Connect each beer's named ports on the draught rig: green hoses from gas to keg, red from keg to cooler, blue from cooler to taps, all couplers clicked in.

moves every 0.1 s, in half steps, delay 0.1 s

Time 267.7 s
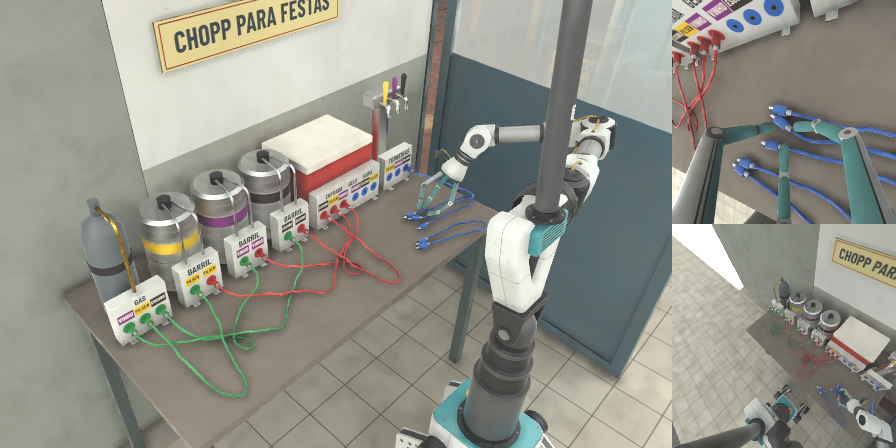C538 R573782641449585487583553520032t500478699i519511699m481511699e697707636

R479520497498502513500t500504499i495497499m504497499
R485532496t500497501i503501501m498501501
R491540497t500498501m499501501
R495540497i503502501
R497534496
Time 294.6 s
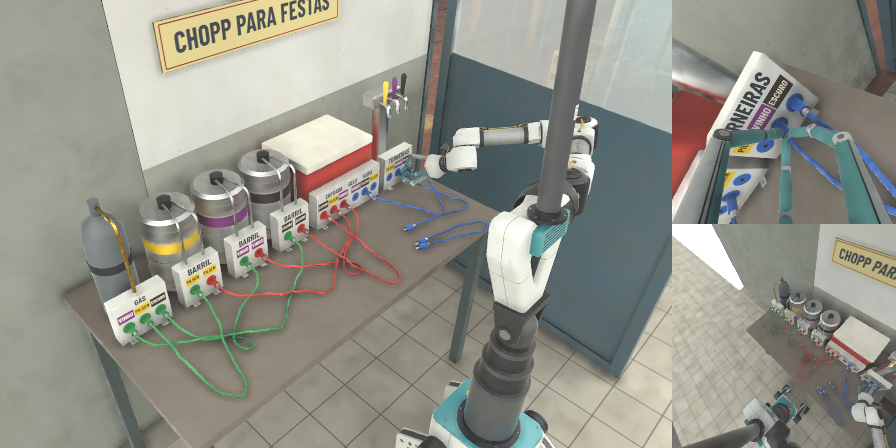C538 R559779692441556558544582465009t500493695i509510699m491509698e686710642

R491496506
R501502496i487488495m514489495
R508504488500498500500t500501500i495496499m505496499
R509502484497500496500t500500499i500502500m500502500
R508500488490500490500t500500499i500503500m499503500
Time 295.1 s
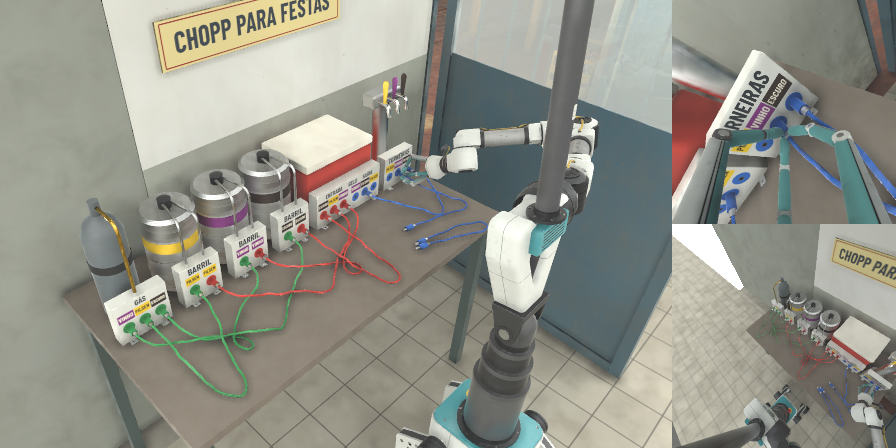C538 R560780692441556558544583465009t500492696i511508699m491506699e687710641

R505498491485500482500t500499500i500504500m498504500
R500494498480500479500t500498500i501502499m497502500e479482510
R498490498478500477500t500493501i506503500m493504500
R503468493t500487503i507502500m492503500
R508444486490498490500t500484505i506500501m493501501
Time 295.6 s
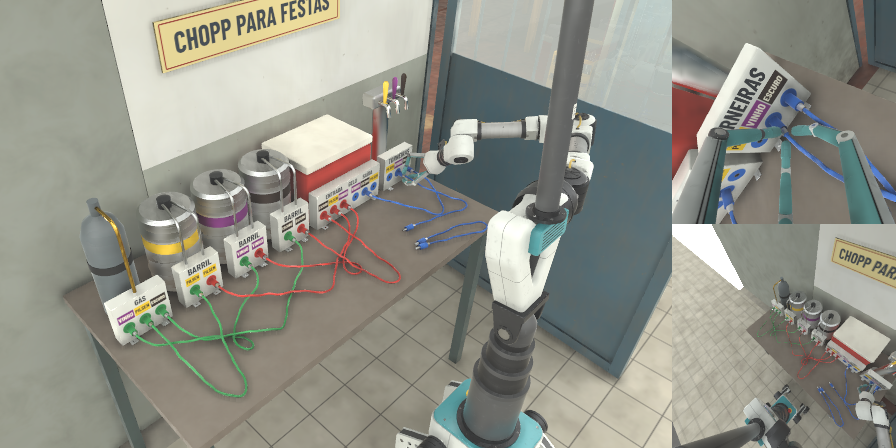C538 R561780691449569551554572456022t500486696i515513699m486512699e684707643

R512426476495490495500t500493503
R514424463493482495500t500500501i502499500
R514438449492466491500t500502500m499500500
R511454437490452490500
R509470421490438488500
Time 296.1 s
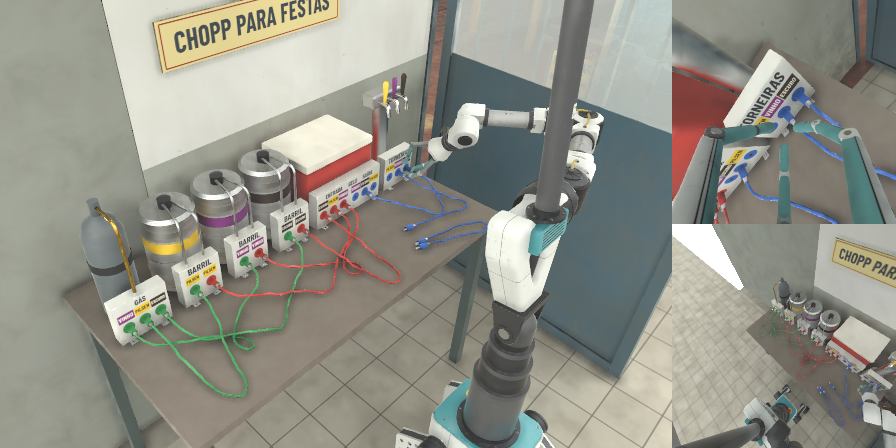C538 R563768684448575541563566459033t500477699i520512699m480512700e688704641

R507482412492428487500
R507492401492422489500
R507498397494420491500
R505502398496420490500
R503504400498420490500
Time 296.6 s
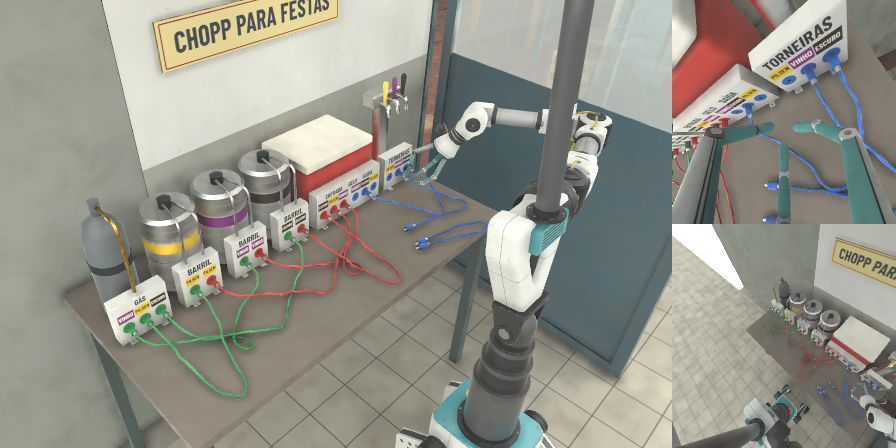C538 R565766664442581508581559493034t500477699i520512699m480512700e693705638

R502504406499426492500e482500511
R503508412499432492500
R502520418499442494500
R503534422501452494500
R502554429501462494500
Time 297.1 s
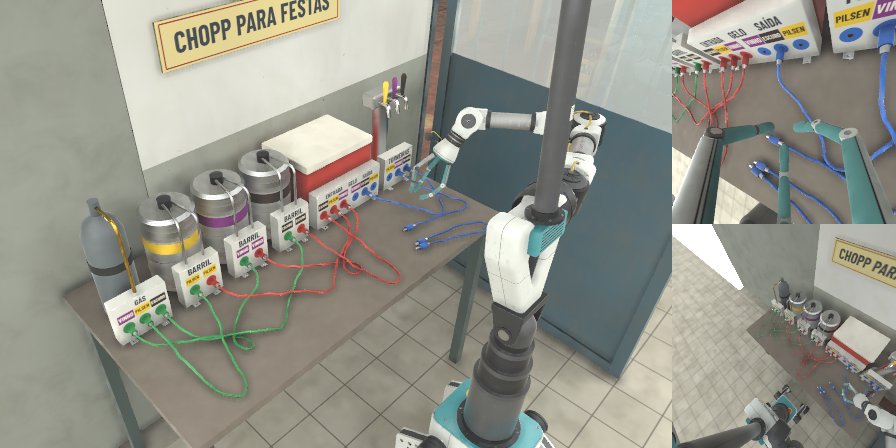C538 R566769644449584481578554531034t500477699i520512699m480512700e690705640

R501564437501470496500
R501564449501476496500
R501554457502482498500
R501534471
hold
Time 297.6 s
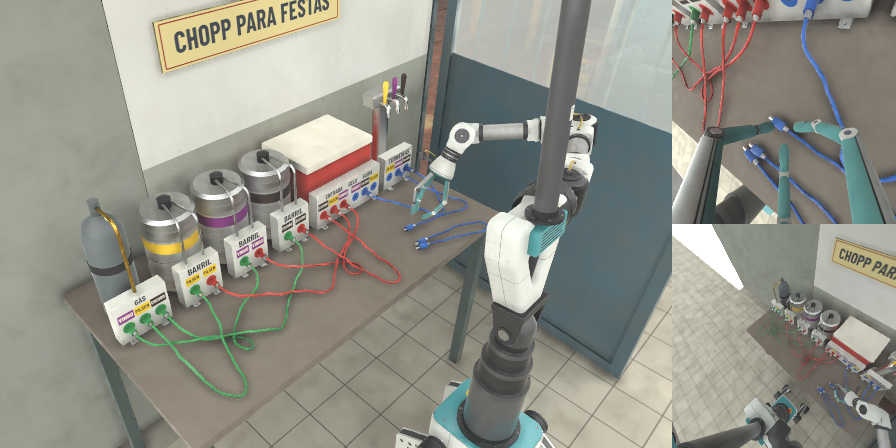C538 R566781632457586472572551546034t500477699i520512699m480512700e686708642

hold
hold
hold
R488510490500498500500
R477524482500496500500
R474538480
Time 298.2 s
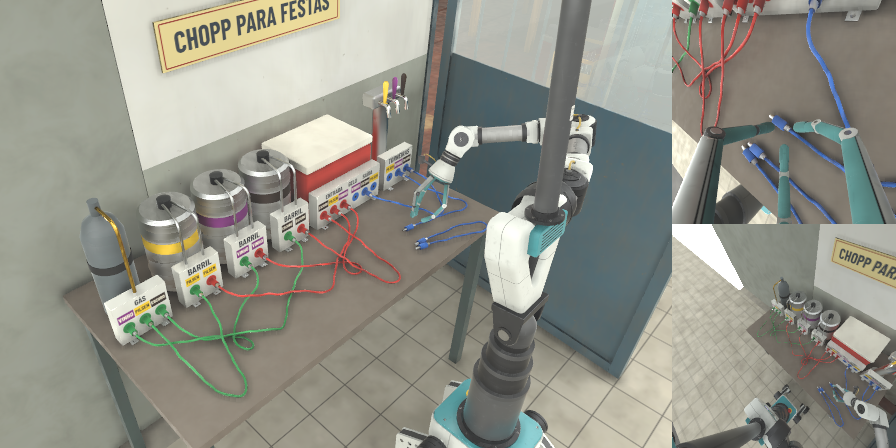C538 R566783631457586472571551548034t500477699i520512699m480512700e685709642

R481544483
R490540490
R497532492
R499520496500500500500
Ri501500501
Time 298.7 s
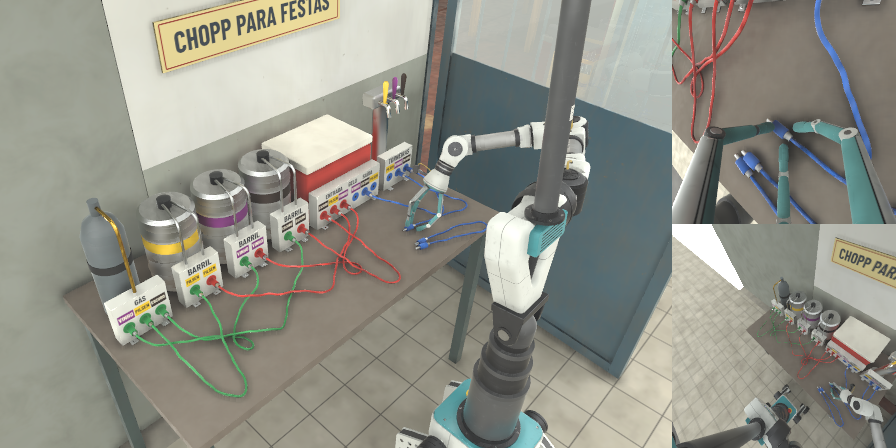C538 R562790629457586471571552549032t500477699i519511699m480510699e681711644

Rt500503500i499500501m501501501
Rt500501500i497500501m503500501
Rt500500499i497500501m503501501
Rt500499500i496500501m504501501
R499508496i496500501m504501501
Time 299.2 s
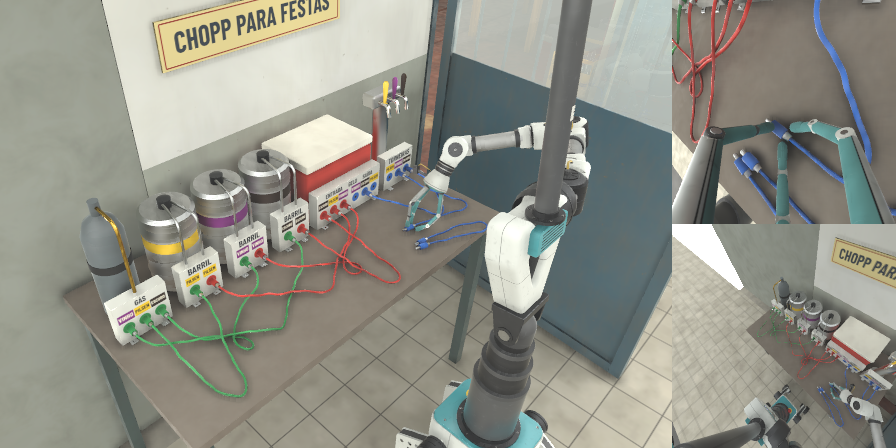C538 R563790629457586471571552549027t500477699i516507699m483507699e681711644

Ri496500501m504501501
Ri496500501m504500501
Ri495500500m504500500
Rt500501500i498502500m501502500
Rt500506498i494499498m506499498
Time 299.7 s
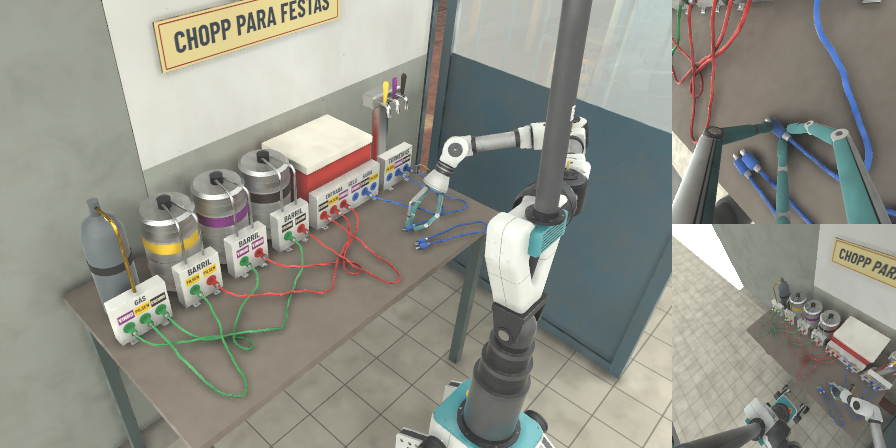C538 R562791629457585471570552548022t500475700i513505699m487505699e680711644

Rt500508498i491497497m509498497
hold
Rm508497498
Rm506496498
R502506498
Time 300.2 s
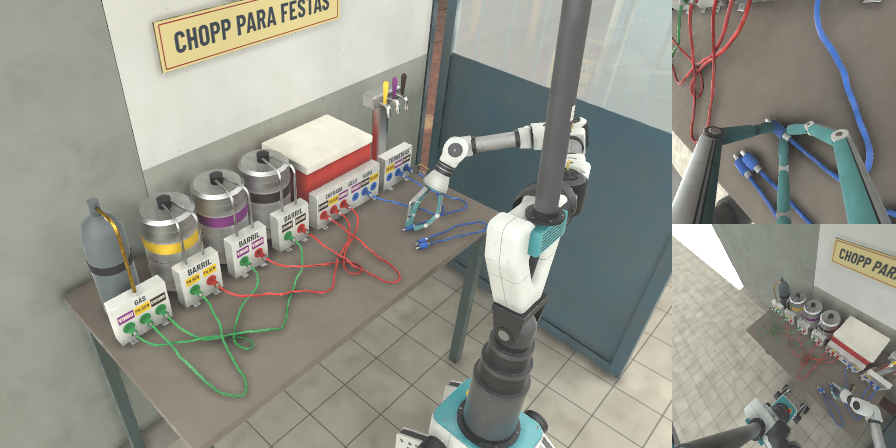C538 R562791629457585471570552548019t500477699i511505699m489505698e681711644

hold
Ri494496498m505496498
hold
hold
R499476496502502498500i495496498
R495444495502508498500i493497498m507498498
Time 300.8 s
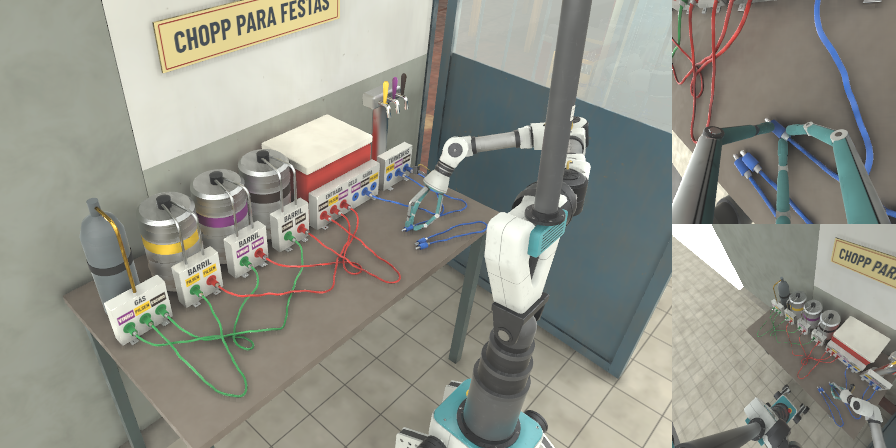C538 R562791629457585471570552548018t500477699i510505699m489504698e681711644

R485408493502524498500e506470497
R472390489500540500500i490498497m509498497e504460497
R463390488500554500500i489497495m510497496
R456404489500564502500t500503499i488496495m512496496
R453430496498570502500t500504499i487496495
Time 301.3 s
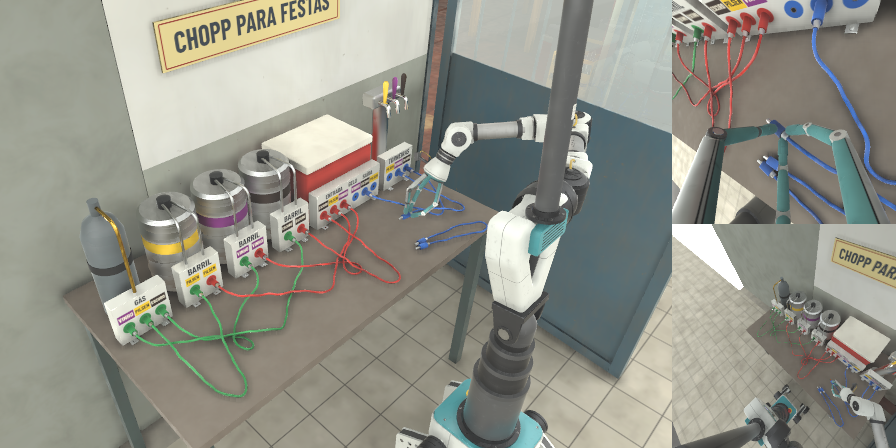C538 R558775628453586479578552535014t500481698i509504698m490504698e681706644

R453458500499572504500m512496496
R454486504499572504500i487497495
R452504506501572506500m513497495e448478517
R453514508501574506500e428480518
R453516508501574506500i487498495e416478519
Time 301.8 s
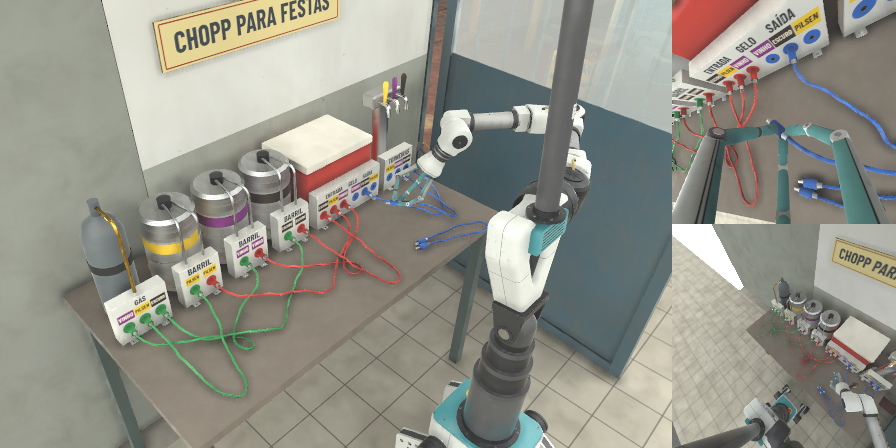C538 R549767631447585504584553494013t500482698i509504698m490504698e673700647

R455514510501570506500i487498496
R455514510503566508500
R455518512505558507500m513497496
R454522516506548509500i485498495
R451526523508536509500t500502500
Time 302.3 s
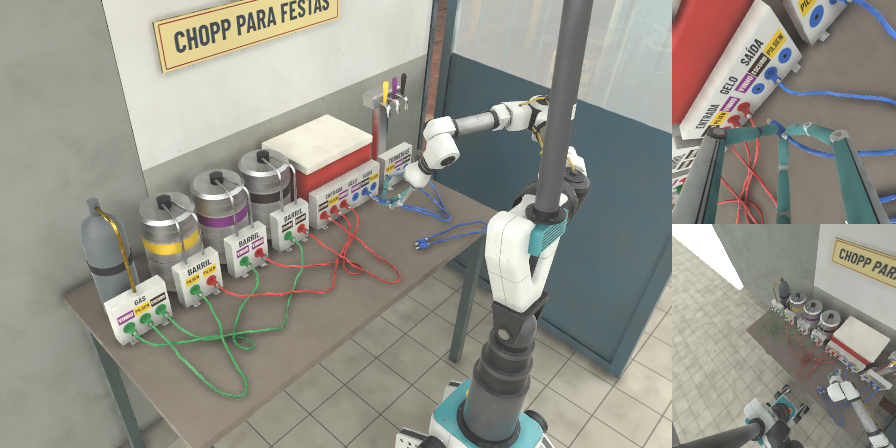C538 R540770635451582530570557457013t500483698i510504699m491505698e654697650

R450532529508526511500i485499495e437518501
R449536533510518512500e449520501
R451538535513514514500t500501499m513497495
R457532532512510512500
R464524525510506510500
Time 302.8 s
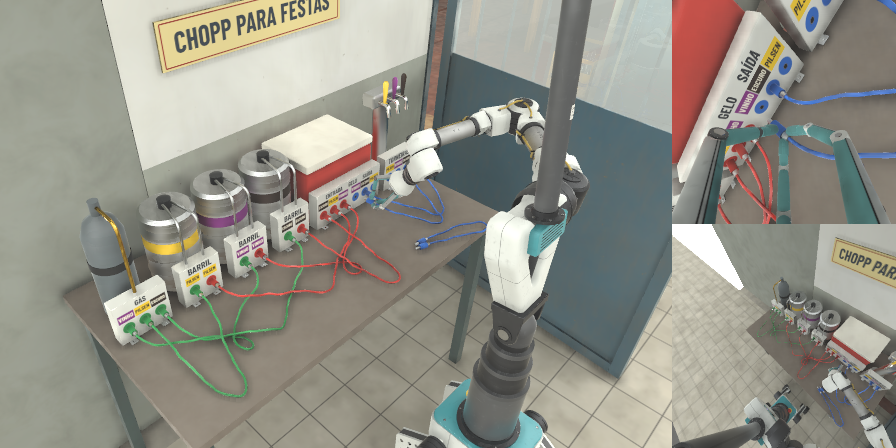C538 R530777642453576544556565448013t500483698i509505698m490505698e640700651

R478514514m513498496
R489506506t500500501
Ri486499495
R500500498m514497495
Ri485499495
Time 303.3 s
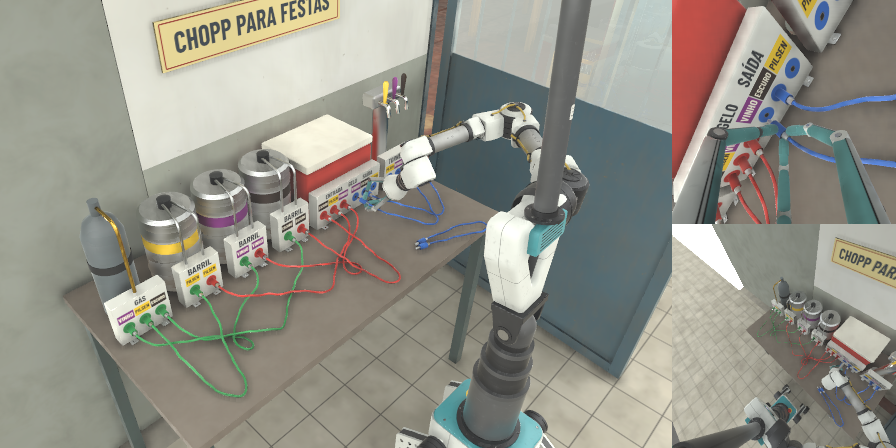C538 R525780646450572548552569450013t500483698i509505698m490505698e637703650

hold
Ri486499495m514498495
Rm513498495
hold
hold
R497498505m514498495
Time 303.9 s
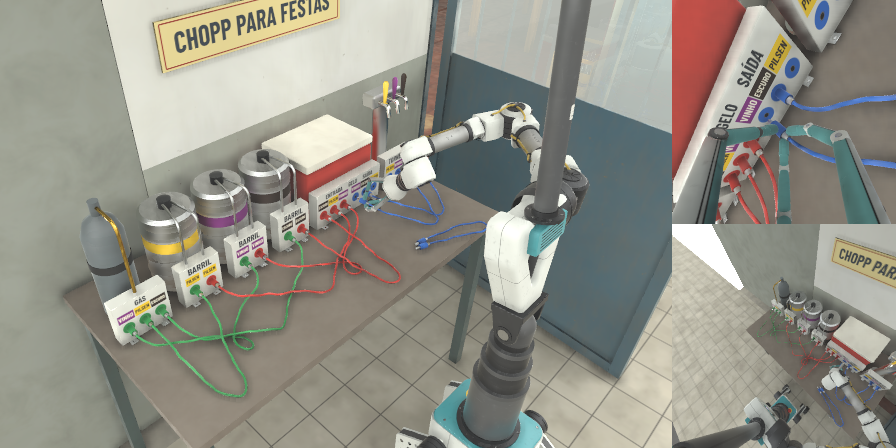C538 R525780646450572548552569450013t500483698i509505698m490506698e637703650

R496498511
R492500514
R492502512
R489502506m513498496
R490502504
